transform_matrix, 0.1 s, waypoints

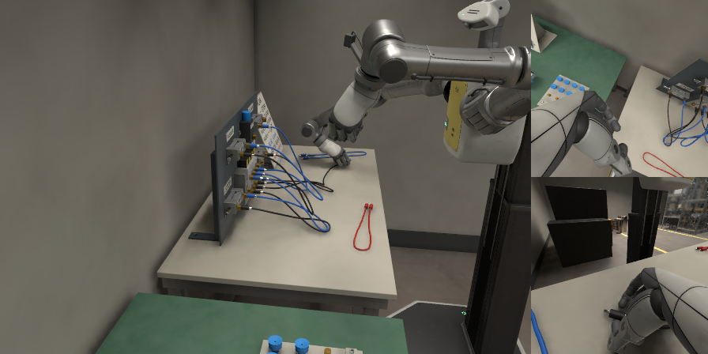R 464 -527 5, -39 -40 -83, -72 69 0, 12, tips 16 31 122, 18 71 124, 6 47 80, -11 44 72. L 459 502 463, -12 -74 -66, -60 -48 64, 12, tips 16 -31 122, 18 -71 124, 7 -47 80, -11 -43 71. Base. Camera 471 1555 759, 16 -91 -37, -99 -17 0
right matrix: -0.576 -0.720 -0.387 0.464 -0.596 0.694 -0.403 -0.527 0.559 -0.001 -0.829 0.005; gripper: 0.012; thumb: 0.016 0.031 0.122; index: 0.018 0.071 0.124; middle: 0.006 0.047 0.080; ring: -0.011 0.044 0.072
left matrix: 0.791 -0.599 -0.124 0.459 -0.478 -0.478 -0.737 0.502 0.382 0.642 -0.665 0.463; gripper: 0.012; thumb: 0.016 -0.031 0.122; index: 0.018 -0.071 0.124; middle: 0.007 -0.047 0.080; ring: -0.011 -0.043 0.071
base: 0.000 0.000 0.000

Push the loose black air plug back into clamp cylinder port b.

right matrix: -0.572 -0.728 -0.378 0.464 -0.603 0.686 -0.407 -0.528 0.556 -0.005 -0.831 0.000; gripper: 0.011; ring: -0.011 0.043 0.072
left matrix: 0.791 -0.600 -0.124 0.459 -0.478 -0.478 -0.737 0.502 0.382 0.642 -0.665 0.463; thumb: 0.017 -0.031 0.122; index: 0.018 -0.070 0.124; middle: 0.007 -0.047 0.079
